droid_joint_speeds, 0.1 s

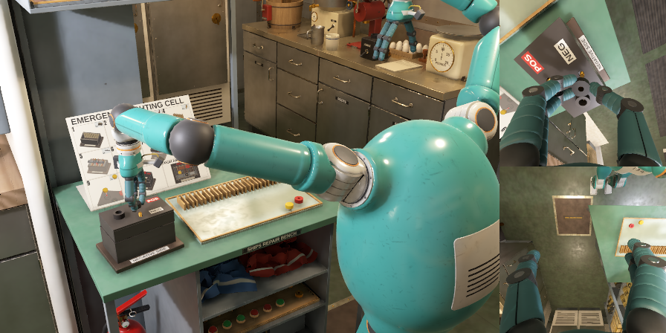R joints 156 80 -104 92 135 -115 -44, 328 -271 457, 0 0 -100, 0 100 0, 126, tips 0 -75 146, 12 74 147, -12 74 147. L joints 122 96 -123 80 -67 81 144, 423 553 162, -1 1 -100, -82 58 1, 18, tips 0 17 145, 12 -17 146, -12 -18 146. Torso joints 481. Base. Camera -717 938 843, 75 -49 -45, -55 -83 -1

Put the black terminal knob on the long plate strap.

[-0.01, -0.01, 0.00, -0.01, 0.00, 0.00, -0.01, 0.00, 0.000, 0.000, 0.000, 0.000, 0.000, 0.000, 0.000, 0.000, 0.000, -0.06, 0.03, -0.01, 0.13, -0.03, -0.11, 0.07, 0.98, 0.000, 0.000, 0.000, 0.000, 0.000, 0.000, 0.000, 0.000, 0.000, 0.000, 0.000, 0.000, 0.00]
